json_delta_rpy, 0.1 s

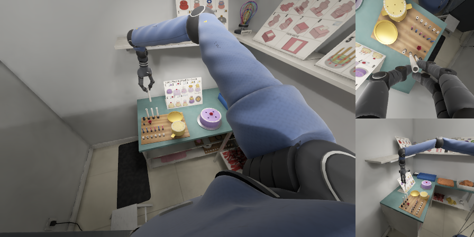R 982 -222 372, -6 8 -100, -16 98 9, 3, tips 0 -17 176, 15 13 179, -15 4 176. Base. Camera 131 -43 909, 60 -33 -73, -48 -88 0

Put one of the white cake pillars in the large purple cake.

{"arm": {"position": {"x": -11.1, "y": -22.3, "z": 14.2}, "rotation": {"roll": 0.2, "pitch": -0.3, "yaw": 0.5}, "grip": 0.00}}
